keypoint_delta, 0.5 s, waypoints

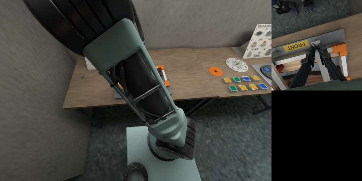R -43 588 394, 0 100 -1, -100 0 -8, 14. Base. Head -5 58. Camera 1552, 0 85 53, 100 0 0

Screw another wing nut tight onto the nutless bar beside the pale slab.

R500500501539500503461500496 B500500500
